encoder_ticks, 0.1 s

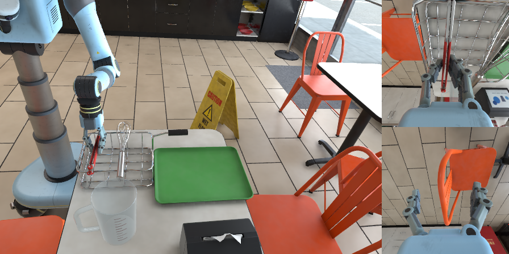R joints 30 0 87 0 -115 0, 515 -241 898, 0 0 -100, 0 100 0, 104. L joints 10 18 103 18 -101 5, 455 340 852, 18 1 -98, -1 100 1, 13. Torso joints 504. Camera 1159 527 1509, -77 16 -62, 13 99 9
2385,2048,3037,2048,735,2048,104,2166,2258,3215,2255,902,2099,13,504

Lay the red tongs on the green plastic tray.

2385,2048,3037,2048,735,2048,104,2167,2266,3220,2263,898,2108,7,504
